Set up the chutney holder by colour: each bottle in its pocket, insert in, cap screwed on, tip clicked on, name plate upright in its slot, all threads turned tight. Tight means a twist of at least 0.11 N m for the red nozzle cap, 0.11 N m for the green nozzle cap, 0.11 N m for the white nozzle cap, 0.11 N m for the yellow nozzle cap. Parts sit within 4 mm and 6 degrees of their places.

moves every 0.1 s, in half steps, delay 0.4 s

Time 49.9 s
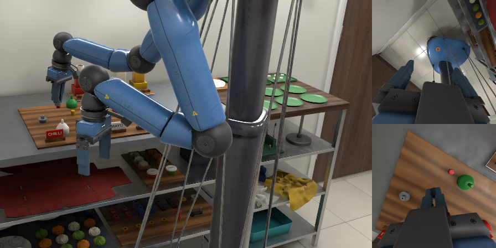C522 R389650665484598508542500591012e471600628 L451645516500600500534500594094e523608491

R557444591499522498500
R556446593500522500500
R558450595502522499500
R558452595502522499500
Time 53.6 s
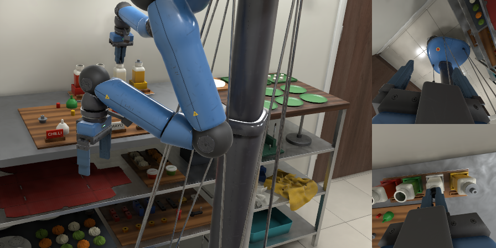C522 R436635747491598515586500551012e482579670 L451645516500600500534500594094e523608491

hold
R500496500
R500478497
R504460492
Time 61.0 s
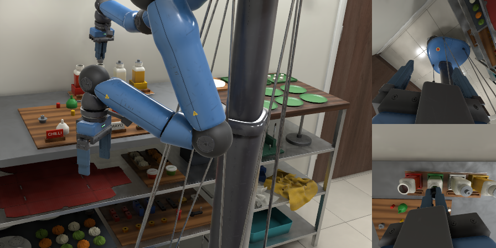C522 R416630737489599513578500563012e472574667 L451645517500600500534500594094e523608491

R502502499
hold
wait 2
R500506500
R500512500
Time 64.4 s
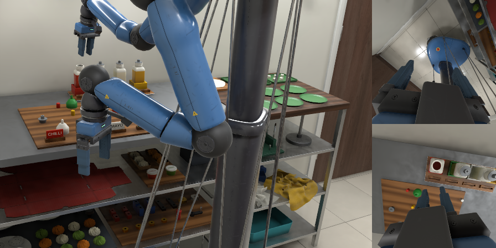C522 R402621706485598513565500576033e469588649 L451645516500600500534500594094e523608491

R461534393501476504500
R461538393501476504500
R463542393500478503500
R463546396500480503500
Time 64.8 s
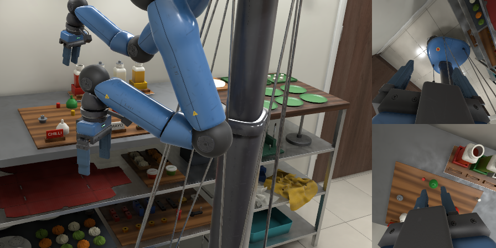C522 R393626681481598512550499586033e469595636 L451645517500600500534500594094e523608491

R466554399500480503500
R469560403500482503500
R478570420500486503500
R483572442500488503500
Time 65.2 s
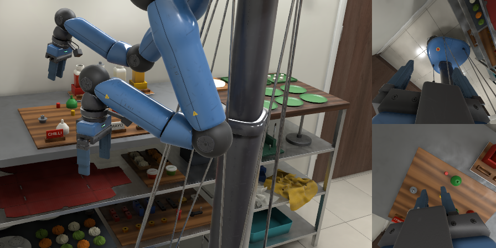C522 R384636658477597509535499594033e470600625 L451645517500600500534500594094e523608491

R493560469
R498544491500498500500
R500522500500498500500
R500506500
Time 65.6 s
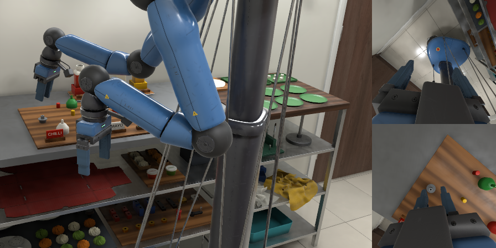C522 R379651640475597507524500597033e471602618 L451645516500600500534500594094e523608491

hold
hold
R501508502
R501518502
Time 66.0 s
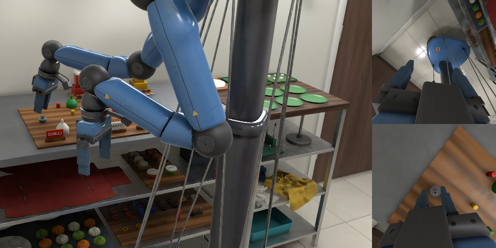C522 R379657639475597506522500597033e471602617 L451645517500600500534500594094e523608491

R501524502
R501524502
R500520500
R500514500500500500468
hold
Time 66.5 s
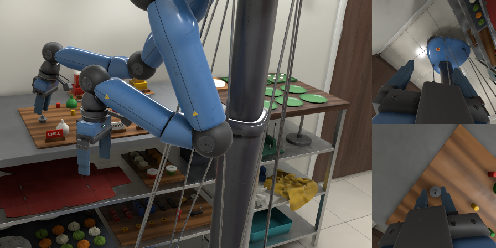C522 R379660639475597506522500597033e472602617 L451645517500600500534500594094e523608491

hold
hold
hold
hold
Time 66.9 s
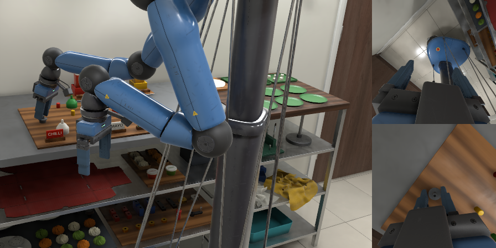C522 R379664639475597506522500597033e471602617 L451645517500600500534500594094e523608491

R500496500
R501480502500502500500
R504458507500504500500
R506432529500506500500
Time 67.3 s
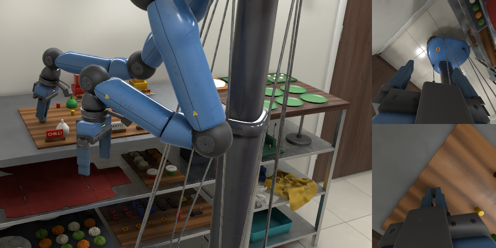C522 R379663639475597506522500597012e471602617 L451645517500600500534500594094e523608491

R512416552500510500500
R518414576500514500500
R521420589500516500500
R522428599500518500500
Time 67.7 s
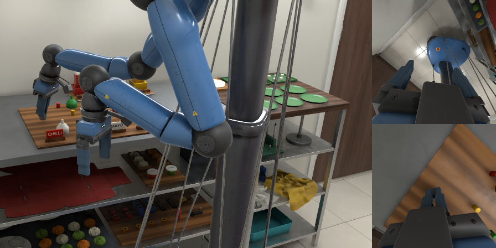C522 R379657640475597507524500597012e472602618 L451645517500600500534500594094e523608491

R523434603499520498500
R524438605499522498500
R525442606502522499500
R525448609502522499500
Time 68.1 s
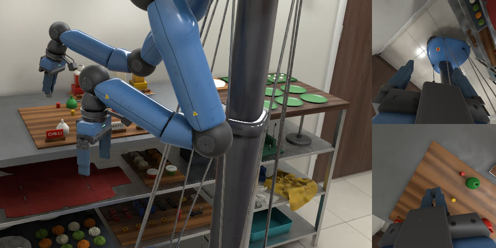C522 R383639658475596509535500594012e470600626 L451645517500600500534500594094e523608491

R522452611500520500500
R522460614501520502500
R521468617501520502500
R520484618500518500500
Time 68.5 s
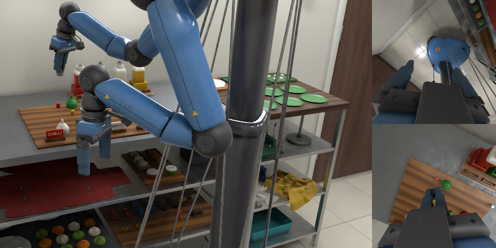C522 R388625681478597513549500587012e467593638 L451645517500600500534500594094e523608491

R517502615502516499500
R513530598503514500500
R509550573501510502500
R503554539
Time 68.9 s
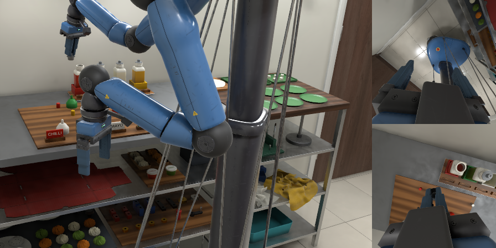C522 R393618707479597516562501578012e465582652 L451645517500600500534500594094e523608491

R499544511501502502500
R499526498
hold
hold
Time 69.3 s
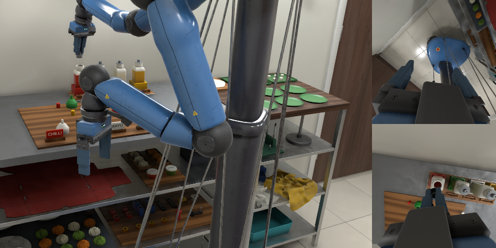C522 R396625726481597517569500572012e464572661 L451645517500600500534500594094e523608491

hold
R500506500
R500514503500500497500
R500518503
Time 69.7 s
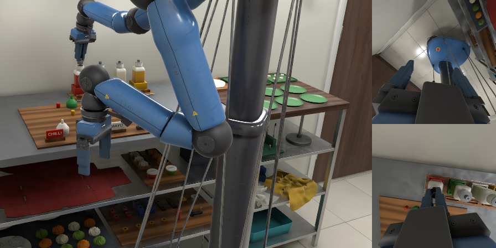C522 R396630727481596518569500572012e464573660 L451645517500600500534500594094e523608491

R499518498500500500500
R499516498
R502518499
R502518499
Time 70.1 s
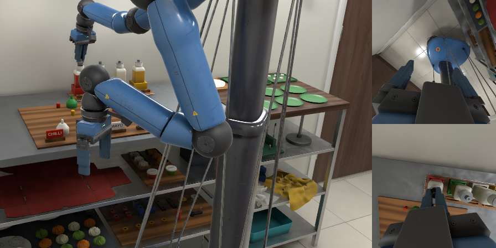C522 R396632727482597518569500572012e464572661 L451645517500600500534500594094e523608491

hold
hold
R502526499
R502532499
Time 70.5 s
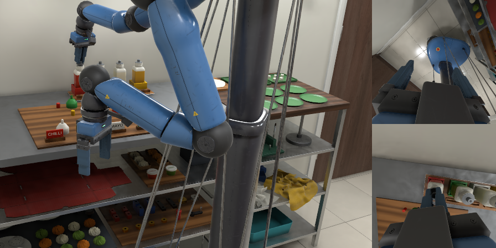C522 R395633727481596519569500572012e464571661 L451645516500600500534500594094e523607491

R502534499
R502540499
R502542499
R502544499
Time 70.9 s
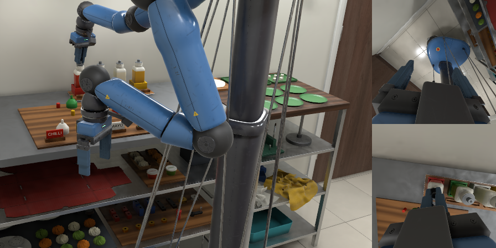C522 R395634727481596519569500572012e463571661 L451645516500600500534500594094e523607491

hold
hold
hold
R503520497
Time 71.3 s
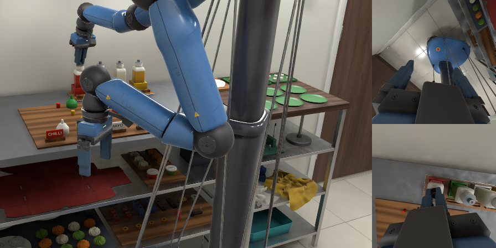C522 R395635727480596520569500572012e463570661 L451645516500600500534500594094e523607491

R503506497497500497517
R502502499
hold
hold
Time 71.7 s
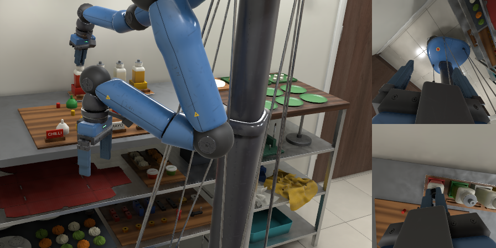C522 R395635727480596519569500572012e463571661 L451645516500600500534500594094e523608491

hold
hold
R500498500
R502482499500498500500
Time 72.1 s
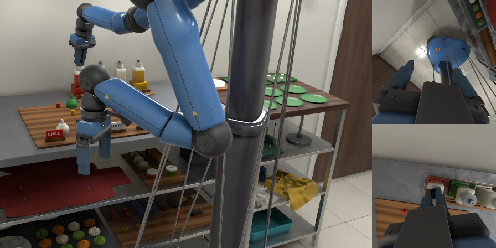C522 R395635727482597518569500572027e464572661 L451645517500600500534500594094e523608491

R503464495500496500500
R515454480501490502500
R528450464501482502500
R540458451503476500500
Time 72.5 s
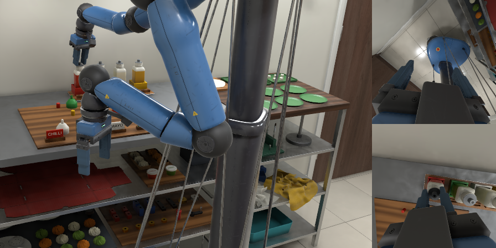C522 R396634727482597518569499572029e464573660 L451645517500600500534500594094e523608491

R553476438506468501500
R564494427506462501534
R573514419506454495500
R581532415505448488500
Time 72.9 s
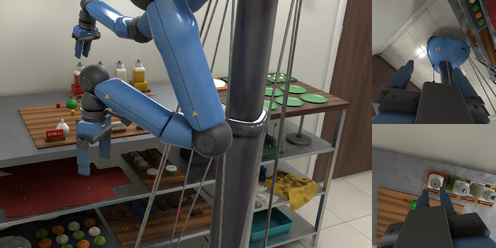C522 R401624720478596517560499580029e470584655 L451645517500600500534500594094e523608491

R582548417502446483500
R582558420498446478500
R583566424494448474500
R579572429493452472500
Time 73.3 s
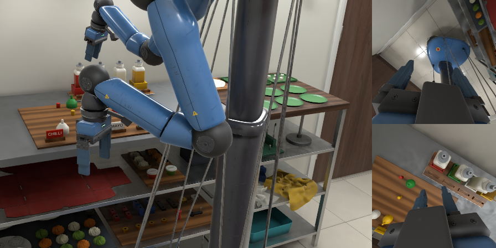C522 R417626703476596515530493595052e483601643 L451645517500600500534500594094e523608491

R572574440492458475500
R561572452492468481500
R538560471494480487500
R518544488498488494500
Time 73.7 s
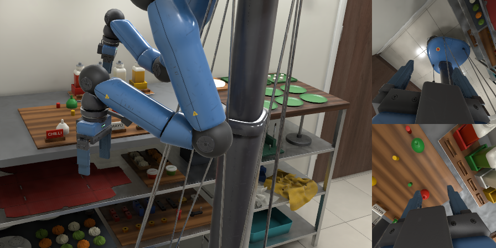C522 R434640686490599505490494599063e494610632 L451645517500600500534500594094e523608491

R506524498
R502508499
hold
hold
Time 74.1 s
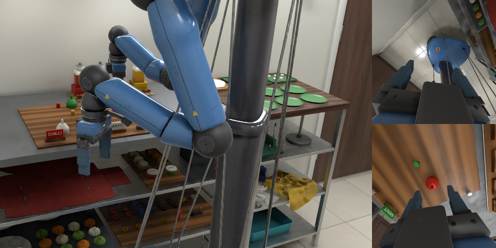C522 R443653679499600500472499596063e500613626 L451645516500600500534500594094e523608491

R499510496500500497500
R499524493
R499536496
R500544500
R500542500
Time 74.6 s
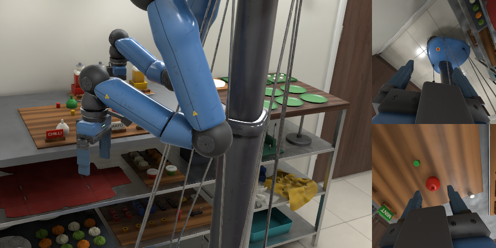C522 R444654679500600500472500596063e500613625 L451645517500600500534500594094e523608491

R500536500
R502526499
R502516499
R500508500
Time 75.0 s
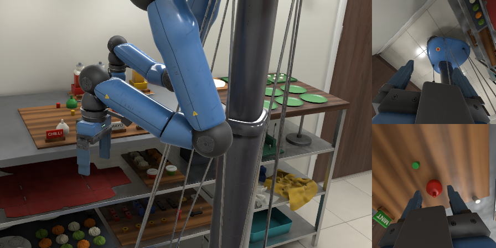C522 R443662678501600500472500596063e501614624 L451645517500600500534500594094e523608491

hold
hold
R500498500500500500477
hold
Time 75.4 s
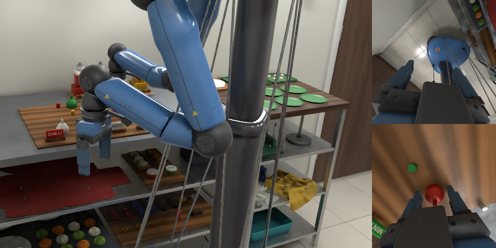C522 R443667678501600500472500596063e502614624 L451645517500600500534500594094e523608491

hold
hold
hold
hold
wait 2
